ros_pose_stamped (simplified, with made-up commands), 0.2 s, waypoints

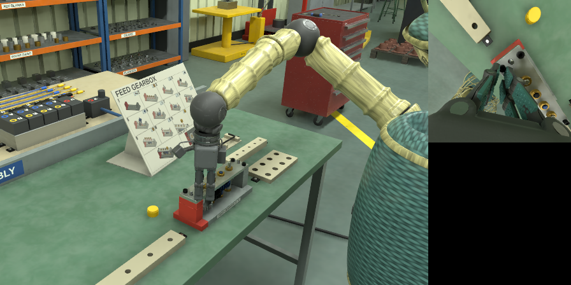R 518 272 931, 0 0 -100, 58 -81 0, 12. Base. Camera -40 1022 1527, 52 -73 -44, -80 -60 4
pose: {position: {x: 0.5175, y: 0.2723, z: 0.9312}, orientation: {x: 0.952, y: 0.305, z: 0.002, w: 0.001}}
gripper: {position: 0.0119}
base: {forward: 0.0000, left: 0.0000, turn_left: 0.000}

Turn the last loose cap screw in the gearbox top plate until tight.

pose: {position: {x: 0.5137, y: 0.2811, z: 0.9311}, orientation: {x: 0.997, y: 0.073, z: 0.001, w: 0.001}}
gripper: {position: 0.0000}
